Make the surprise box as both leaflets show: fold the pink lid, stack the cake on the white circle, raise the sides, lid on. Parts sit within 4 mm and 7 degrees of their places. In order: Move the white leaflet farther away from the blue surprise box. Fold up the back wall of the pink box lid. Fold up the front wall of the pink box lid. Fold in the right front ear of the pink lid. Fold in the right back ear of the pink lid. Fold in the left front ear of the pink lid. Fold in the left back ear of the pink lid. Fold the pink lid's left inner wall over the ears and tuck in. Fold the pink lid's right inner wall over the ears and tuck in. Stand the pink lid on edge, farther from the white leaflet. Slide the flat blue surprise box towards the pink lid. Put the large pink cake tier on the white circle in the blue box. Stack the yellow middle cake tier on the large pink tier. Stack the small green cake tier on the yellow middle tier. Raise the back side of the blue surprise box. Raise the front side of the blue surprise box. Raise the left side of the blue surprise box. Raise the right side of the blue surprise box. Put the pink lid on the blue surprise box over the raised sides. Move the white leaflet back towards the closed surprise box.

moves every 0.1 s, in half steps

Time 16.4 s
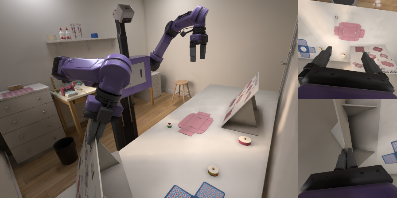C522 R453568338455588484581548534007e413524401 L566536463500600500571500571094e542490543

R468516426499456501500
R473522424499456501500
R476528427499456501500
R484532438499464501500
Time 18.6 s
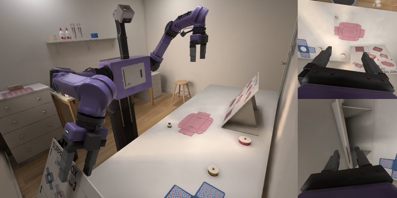C522 R447577319465587466559549565050e409532399 L566536463500600500571500571094e542490543

R528426529e507478507
R526432528
R519456518
R509478508
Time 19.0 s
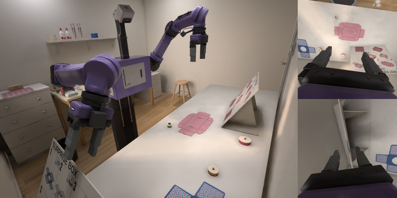C522 R452566323465587466559549564050e411528400 L566536463500600500571500571094e542490543

hold
hold
hold
B500500501
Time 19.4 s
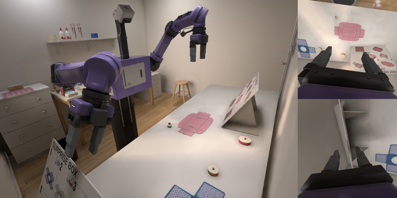C522 R452565323465587466559549564050e411528400 L566536463500600500571500571094e542490543

B500500509
B500500525
R504500501 L503500503 B500500543
B500500557
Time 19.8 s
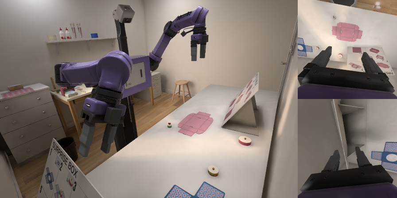C522 R464566324468588464555548568050e419528398 L569535470500600500566500575094e541490549

R510498505 B500500566
L502500506 B500500569
B500500566
B500500557
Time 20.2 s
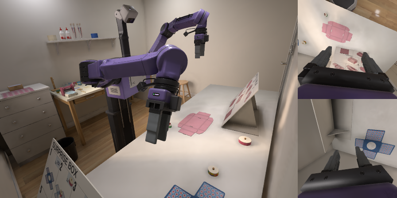C522 R504565332475587458541549577050e445528395 L578536496500600500550500586094e534490567

B500500545
R496500497 B500500528
R496500497 L498500496
R494500496 L497500495
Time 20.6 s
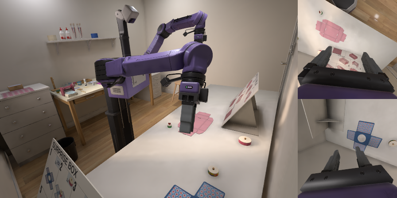C522 R522565338479587456533549581050e457528395 L580536508500600500542500591094e530490575

hold
hold
hold
hold
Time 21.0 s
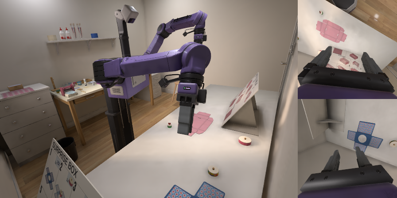C522 R520565337479587456534549581050e456528395 L580536507500600500542500591094e530490575

hold
Le522516513
Le540532522
Le551544526
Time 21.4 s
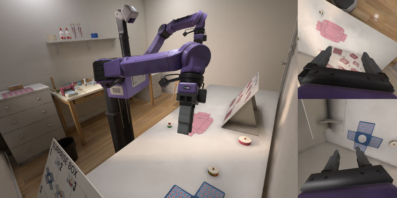C522 R520565337479587456534548581050e456528395 L579535507500600500542500591094e533492576

Le551548521
Le549550518
Le549550513
Le545550509
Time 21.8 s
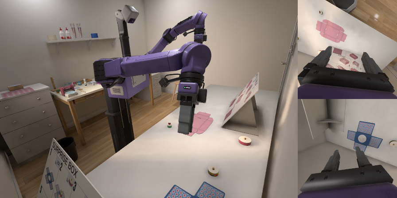C522 R520565337479587456534549581050e456528395 L580536507500600500542500591094e542500580

Le534540505
hold
hold
hold
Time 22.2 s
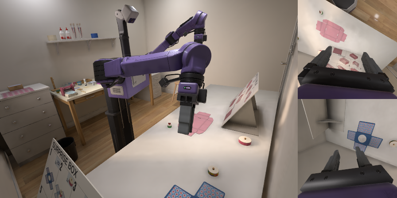C522 R520565337479587456534549581050e456528395 L580536507500600500542500591094e546505580

hold
R508508516502494499497 L499514494497508499494
R521518534504488496491 L498532487494518496481
R538536564509478491500 L498560479488534495500
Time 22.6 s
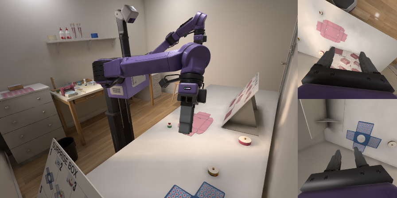C522 R521567339481588457532548582041e455528395 L580538506501600499546501589075e547506581

R553548588514468488493 L496582470485546492486e537566529
R562558606518462487500 L495598467482554491500e541580529
R567560612520460486493 L496602464479558490487e538586528
R569562615519460484500 L495602462479558490500e531582527
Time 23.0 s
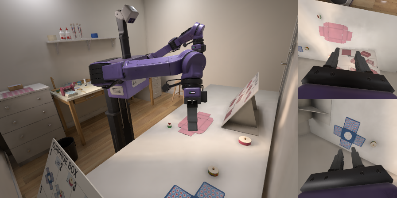C522 R531576355495592462518538591027e452530393 L579553501504599489570506571048e553518585

R567562616519460484494 L492602462478558491486e529584521
R567560616519458484500 L492604462479558490500e524584517
R567560616520458486493 L490604462479558490487e519582515
R567560616520458486500 L493604463479558490500e515586513
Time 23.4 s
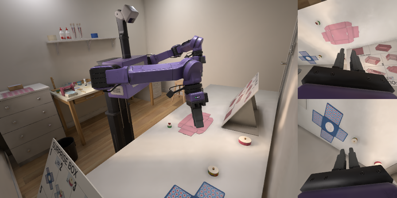C522 R543586375512595472498528596014e453534393 L578571494503597476590508542021e558532588

R568560618519460484495 L490604462479560490488
R565560617519460484500e528532502 L491604464479560490500
R566560619519458484492e529534504 L488604463479560490492
R563560618519458484500e537536506 L488604463479558493500
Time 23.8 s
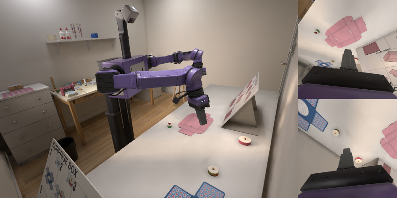C522 R554596395525596487477519596000e458538393 L576588488497593464600506507000e559546589

R565560617519458484500e538534510 L490604462479558493500
R566558619519458484500e545538513 L491604464479558490500
R564558620519458484500e551544517 L489604465479558490500
R564558620519460484500 L489604465479558490500
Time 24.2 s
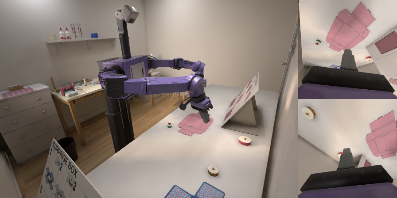C522 R566606415534594504456512589000e465545395 L574606482488589456596499472000e559559587

R562558619519460484500 L487602464479558490500e490570471
R561558617519460484500 L488596468481554489500e489568470
R561556617519460484500 L488584472483546493500e488560468
R556552608517462485500 L492562479487534496500e491542473
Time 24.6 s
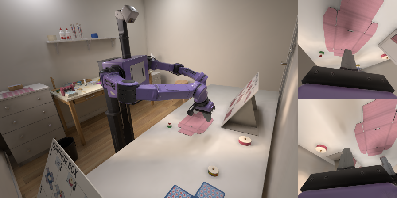C522 R576616435539589523437508577000e475553400 L572623476477585452582490444000e557570582

R550546596515466486500 L494544487491524496500e493528481
R537534573512476487500 L497522495
R525524550509484491500
R513512527
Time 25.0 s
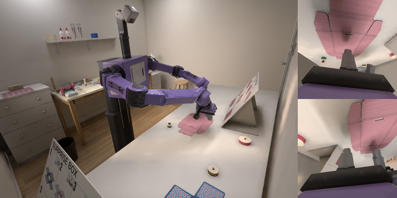C522 R583623449540584536425507566000e482560406 L572628475473583451575486436000e557574580

hold
hold
L500500500
hold
R500500500500498500500
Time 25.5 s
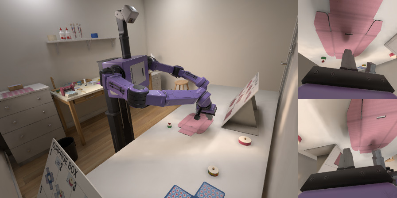C522 R584624450540584537425507565000e483561407 L572628475474583451575486436000e557574580

Re499516503
Re494538505
Re490554507
Re490560512
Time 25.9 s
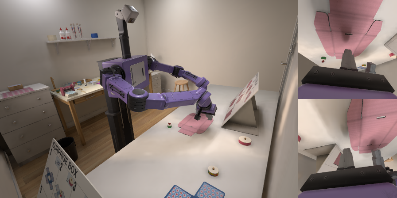C522 R584624450539584538424507564000e482566408 L572628474474583451575486436000e557574580

Re489560514
Re492560520
Re493554521
R500500500
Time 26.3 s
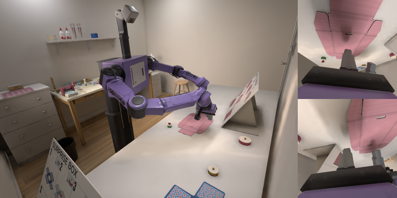C522 R584624450539584538424507564000e480576411 L572628475474583451575486436000e557574580

hold
hold
hold
R517522512 L496530491494502505500
R531544522500502500500e527518536 L489554483489504510500
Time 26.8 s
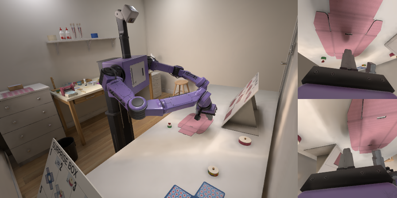C522 R584624450540584538424507565000e481578412 L571629474473583450575486436000e556574579

R534556528 L490562485489502510500
R528552524 L496544491
R514532515 L500528500
R504514509 L498518501
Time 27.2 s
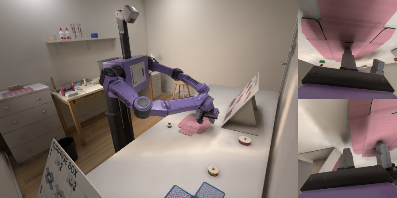C522 R590633454539584538424506565000e485581419 L570637472469579447575486436000e554579577

L499514503
hold
L499514503
hold
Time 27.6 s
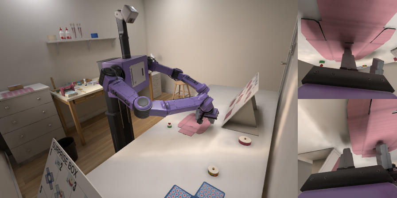C522 R589633455540584537425507565000e486581419 L570637472469578446575485436000e554580577

hold
hold
hold
R504502498
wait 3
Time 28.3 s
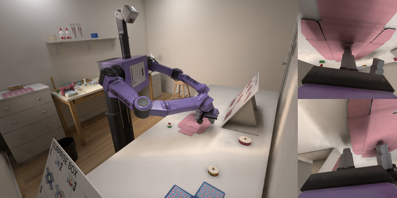C522 R590633454540584537425507565000e486581419 L570637472469578446576485436000e554580577

R506516504
R507532505 L499516503
R507536505
R504526503
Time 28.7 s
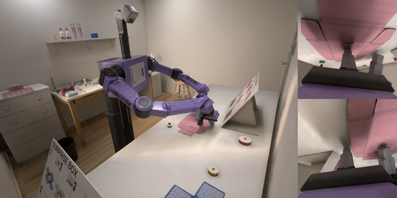C522 R590637455540584537424507565000e487582421 L570637472469578446576485436000e554580577

R499516503
R494508505 L501516502
R494504505
R495502507 L502516499
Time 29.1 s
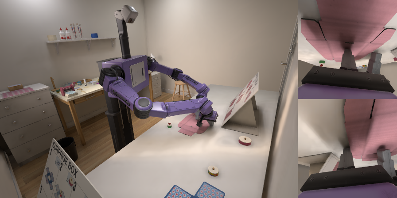C522 R589639456540584537425507565000e486583421 L570638472469578446576485436000e554580577

R497500504e496506500
R499496503 L504516498
R497492504
R496488504
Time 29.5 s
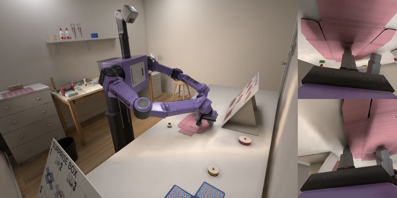C522 R589638456541584537425508565000e485583420 L570638472469578446575486436000e554580577

R495484507 L505516497
R493480508
R489476510
R488474513 L505516497501500497500
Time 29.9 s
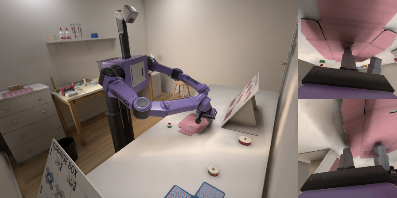C522 R588634457541584536425508565000e485582419 L570638472468578447575487436000e554579577

R483476515
R480478519
R475484521e484502486
R472490521e482506487
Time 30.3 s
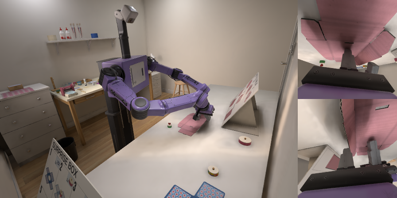C522 R585629460541584536425508566000e483581416 L570638472468578447575486435000e554579576

R466500517e477510485 L504516498
R463510512
R460518504
R460524500
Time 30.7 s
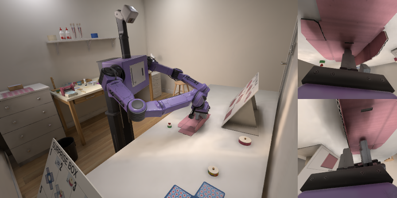C522 R580628463542583538425508565000e479582413 L570637472469578446575486436000e554580576

R462532495
R465538493 L503516501
R474540493
R481540489
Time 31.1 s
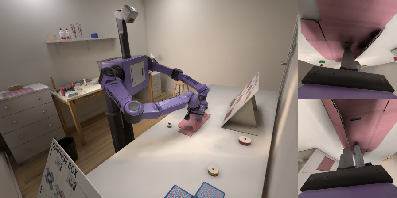C522 R574631466541582539424507565000e475583411 L570637472469578446575485436000e554580577

R491534487
R496526484
R502512481e501502502 L501516502
R509498478e505498502
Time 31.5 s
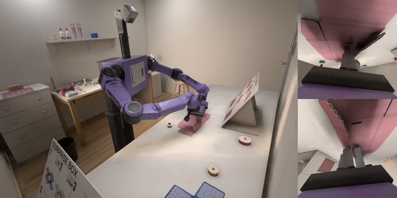C522 R574632464541583538425507565000e474584410 L570637472469578446575485436000e554580577

R518484473 L501516502
R523474470
R515466477 L499516503
R497462486
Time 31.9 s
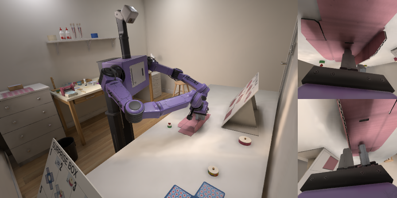C522 R576628460540584537425507565000e476582410 L570638472469578446575485436000e554580577

R472470507505498506500 L500516504
R451480527511498513500e481496485
R438490542513500518500e478502487
R433492549513500518500e476504487
